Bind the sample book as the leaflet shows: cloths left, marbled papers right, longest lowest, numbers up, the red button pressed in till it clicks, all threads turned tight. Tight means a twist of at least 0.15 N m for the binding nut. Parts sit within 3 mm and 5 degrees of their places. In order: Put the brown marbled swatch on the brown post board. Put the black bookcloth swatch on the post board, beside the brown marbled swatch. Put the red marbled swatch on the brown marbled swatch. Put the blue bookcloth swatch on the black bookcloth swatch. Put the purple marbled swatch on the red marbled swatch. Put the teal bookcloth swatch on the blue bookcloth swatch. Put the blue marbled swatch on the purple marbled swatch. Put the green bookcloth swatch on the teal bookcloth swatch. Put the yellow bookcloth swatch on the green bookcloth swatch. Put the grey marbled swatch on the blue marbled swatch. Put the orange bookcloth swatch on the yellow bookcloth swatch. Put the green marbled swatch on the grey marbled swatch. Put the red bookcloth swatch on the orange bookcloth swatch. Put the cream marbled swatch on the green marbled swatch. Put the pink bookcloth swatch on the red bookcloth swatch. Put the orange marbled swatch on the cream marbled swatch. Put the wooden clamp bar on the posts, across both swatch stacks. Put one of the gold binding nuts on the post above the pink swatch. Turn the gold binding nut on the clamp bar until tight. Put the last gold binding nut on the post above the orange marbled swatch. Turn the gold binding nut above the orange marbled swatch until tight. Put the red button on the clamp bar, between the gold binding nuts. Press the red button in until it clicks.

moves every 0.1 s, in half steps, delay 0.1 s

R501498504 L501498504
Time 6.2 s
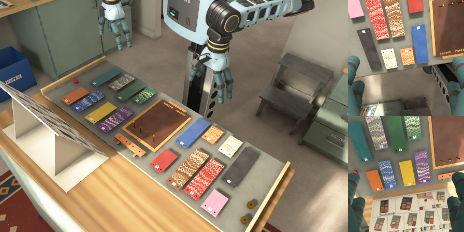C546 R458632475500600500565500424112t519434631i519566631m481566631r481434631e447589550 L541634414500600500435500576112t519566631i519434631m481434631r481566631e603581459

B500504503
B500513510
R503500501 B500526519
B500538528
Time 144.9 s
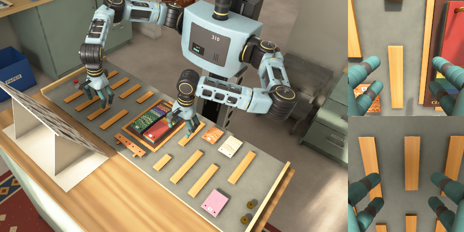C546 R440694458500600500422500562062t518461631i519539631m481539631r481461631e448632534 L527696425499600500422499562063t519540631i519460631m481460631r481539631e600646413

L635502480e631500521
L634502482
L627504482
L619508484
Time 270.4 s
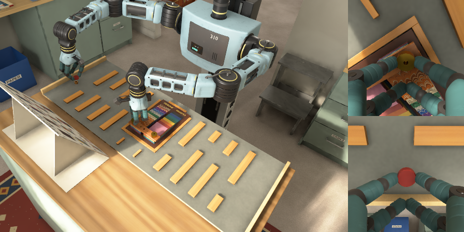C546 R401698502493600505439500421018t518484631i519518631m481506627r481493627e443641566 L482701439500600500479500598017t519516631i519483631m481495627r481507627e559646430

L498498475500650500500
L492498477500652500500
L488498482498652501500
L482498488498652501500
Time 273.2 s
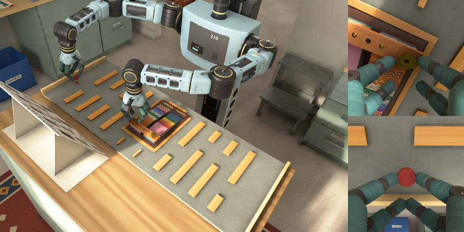C546 R401698502493600505439500421018t518484631i519518631m481506627r481493627e443641566 L478700443501600500401500516027t519522631i519478631m481478631r481522631e555645434

L480498494498358501500
L482498490500356500500
L486498485500356500500
L488498482500356500500
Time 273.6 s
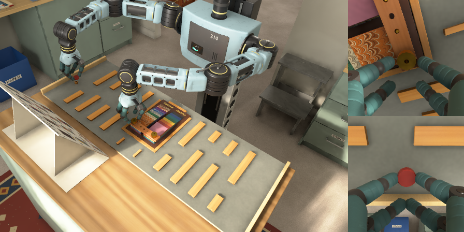C546 R401698502493600505439500421018t518484631i519518631m481506627r481493627e443641566 L474700441500600500422500438028t519522631i519478631m481478631r481522631e551645438

L493498478498358501500
L497498478498358501500
L502498477498358501500
L506498477500358500500
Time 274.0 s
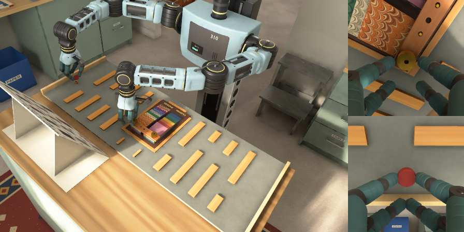C546 R401698502493600505439500421018t518484631i519518631m481506627r481493627e443641566 L472700438500600500493500400028t519522631i519478631m481478631r481522631e549645440

L512498478500358500500
L517500479500356500500
L522502486500356500500
L524504489500364500500
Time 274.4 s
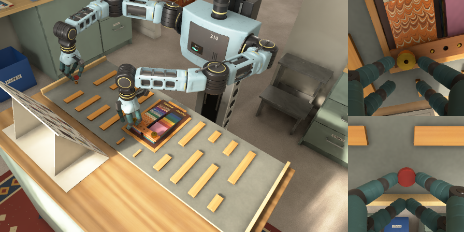C546 R401698502493600505439500421018t518484631i519518631m481506627r481493627e443641566 L473700434500600500569500427028t519522631i519478631m481478631r481522631e550645439

L520504494500404500500
L512502497500448500500
hold
hold
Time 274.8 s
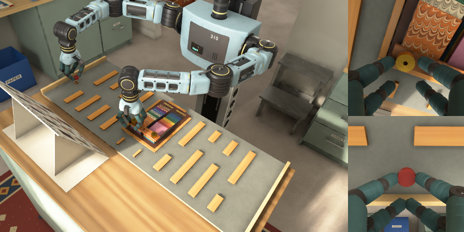C546 R401698502493600505439500421018t518484631i519518631m481506627r481493627e443641566 L476701433500600500596500472028t519522631i519478631m481478631r481522631e553645436

L504498502
hold
hold
L503498501501506502500t500496500i500504500m500505500r500495500
L503498501501512502500
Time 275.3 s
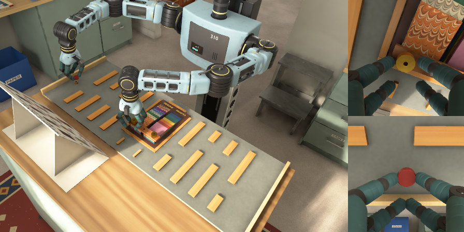C546 R401698502493600505439500421018t518484631i519518631m481506627r481493627e443641566 L476701433500600500596500472027t519522631i519478631m481478631r481522631e553645436

L501498502500516500500t500496500i500504500r500495500
L501498502500518500500t500496500i500499500m500505500r500496500
L501498502498520501500t500498499i500503499m500503499r500497499
L499498503498528501500t500495498i500510497m500508497r500492497
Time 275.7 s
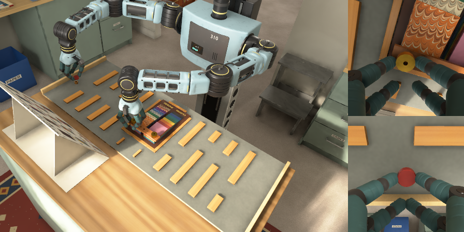C546 R401698502493600505439500421018t518484631i519518631m481506627r481493627e443641566 L475701433500600500593500464022t519518631i519480631m481484631r481516631e552645436

L493498504498564501500t500491496i500516494m500513494r500486494
L488498510500604500500i500516494m500512495r500487494
L487498516500634500500t500490497i500516494m500509497r500491496
L488498522500646500500
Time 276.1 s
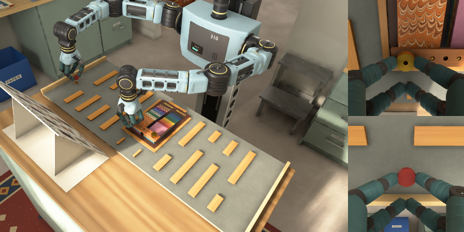C546 R401698502493600505439500421018t518484631i519518631m481506627r481493627e443641566 L474701434500600500572500430017t519516630i519483630m481493627r481506627e551645438

Ri500483494r500503499 L494498523500650500500
L499498527500652500500
L506498527500652500500
L510498527500652500500
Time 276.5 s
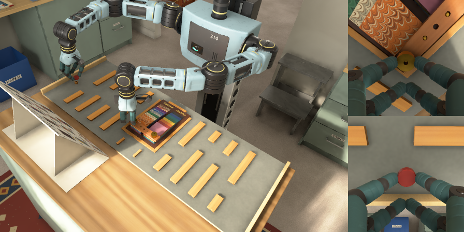C546 R401698502493600505439500421018t518484631i519518631m481506627r481493627e443641566 L472701438500600500493500400017t519516630i519483630m481494627r481506627e549645440

L515498523501652502500
L521498522501652502500
L525498517500650500500
L528498513500650500500
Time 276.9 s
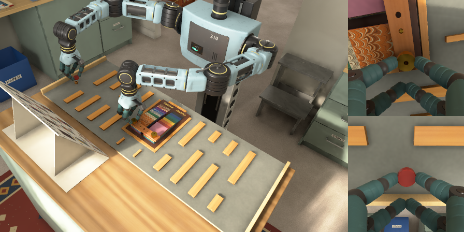C546 R401698502493600505439500421018t518484631i519518631m481506627r481493627e443641566 L474701441500600500419500442017t519517630i519483630m481494627r481506627e551645438

L529498507500650500500
L530498502500650500500
L530498495500652500500
L528498489500652500500
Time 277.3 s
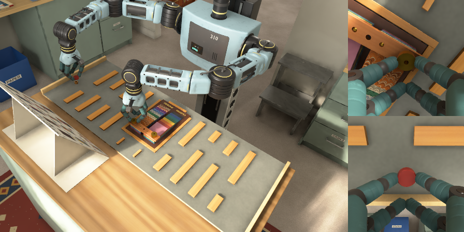C546 R401698502493600505439500421018t518484631i519518631m481506627r481493627e443641566 L478701442500600500403500525017t519517631i519483630m481494627r481506627e555645434

L523498485500652500500
L521498481500650500500
L516498477500650500500
L511498476500650500500
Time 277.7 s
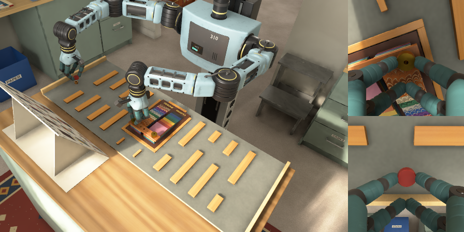C546 R401698502493600505439500421018t518484631i519518631m481506627r481493627e443641566 L481701440499600500457500591017t519516630i519483630m481494627r481506627e558645431

L505498475500650500500
L501498476498652501500
L495498477498652501500
L490498481498652501500
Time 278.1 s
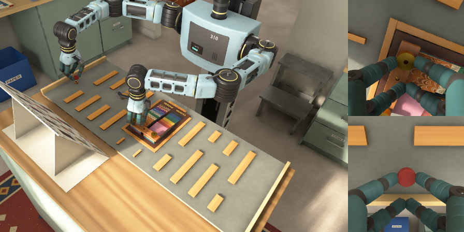C546 R401698502493600505439500421018t518484631i519518631m481506627r481493627e443641566 L481701435500600500542500591017t519516630i519483630m481494627r481506627e559645430

L485498484498652501500
L482498490498644501500
L488498496500602500500
L494498499500556500500
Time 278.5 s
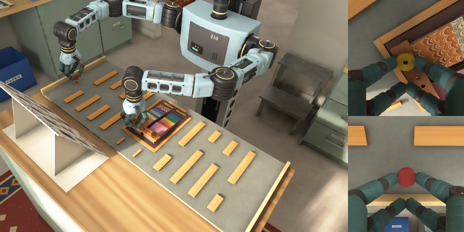C546 R401698502493600505439500421018t518484631i519518631m481506627r481493627e443641566 L478701433500600500596500528017t519516630i519483630m481494627r481506627e556646432

hold
hold
hold
hold
L506494501500492500500t500495499i500508498m500502499r500497499
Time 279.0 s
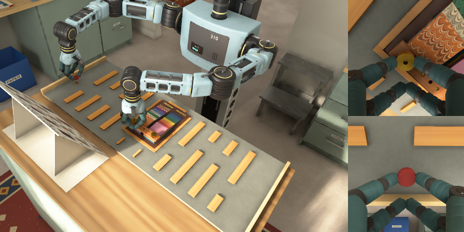C546 R401698502493600505439500421018t518484631i519518631m481506627r481493627e443641566 L478701433500600500599500513017t519516630i519483630m481494627r481506627e555646434

L508492502500478500500t500499500i500499500m500501500r500501500
L514492503500440500500t500502500i500498500m500498500r500502500
L519494507500400500500t500504499i500496499m500496500r500504500
L522496512500372500500t500504499m500495500r500504500
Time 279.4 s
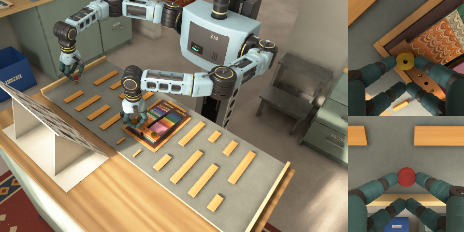C546 R401698502493600505439500421018t518484631i519518631m481506627r481493627e443641566 L479700433500600500595500532022t519518631i519480631m481493628r481508628e555645433

L522498515500360500500t500503500i500498500r500503500
L518500520500358500500i500500501m500492502r500507502
L514500522500358500500m500492503r500508503
L509500525500358500500m500492502r500508502
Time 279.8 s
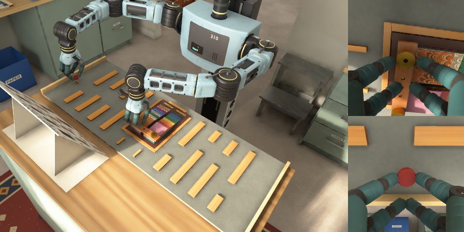C546 R401698502493600505439500421018t518484631i519518631m481506627r481493627e443641566 L481700435500600500544500590027t519521631i519478631m481486629r481514629e558645431

L505498526500356500500m500494502r500506502
L499498524500356500500m500496501r500504501
L495498522500356500500
L490498521500358500500
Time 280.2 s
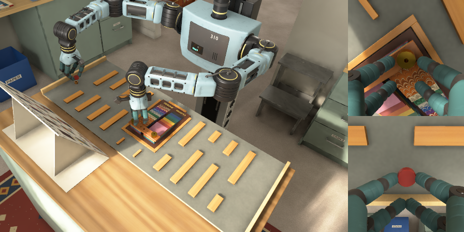C546 R401698502493600505439500421018t518484631i519518631m481506627r481493627e443641566 L482700439500600500463500593027t519522631i519479631m481479631r481521631e558645430

L486498519500358500500i500499500r500501500
L483498514500358500500
L479498509500356500500
L481500503500356500500
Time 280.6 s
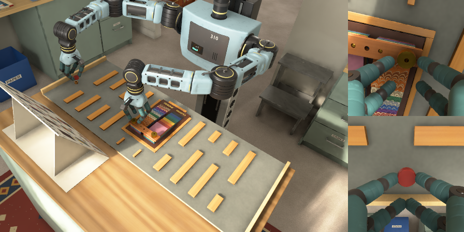C546 R401698502493600505439500421018t518484631i519518631m481506627r481493627e443641566 L479700442501600500407500536027t519522631i519478631m481479631r481522631e556645433

L480500499498356501500
L481500496498358501500
L482498490498358501500
L484498487501358502500
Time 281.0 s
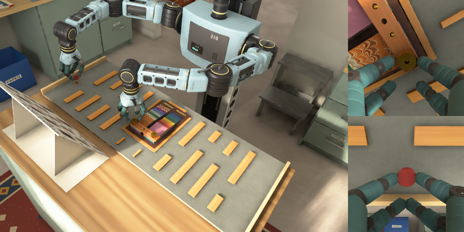C546 R401698502493600505439500421018t518484631i519518631m481506627r481493627e443641566 L475700442500600500411500455028t519522631i519478631m481479631r481522631e552645437

L488498482501356502500
L493498478500356500500
L497498478500356500500
L502498477500358500500
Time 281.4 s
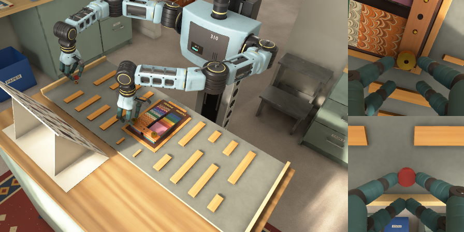C546 R401698502493600505439500421018t518484631i519518631m481506627r481493627e443641566 L472700439500600500473500404028t519522631i519478631m481479631r481522631e550645440

L506498477498358501500
L512498478500358500500
L517500479500358500500
L522502486500358500500
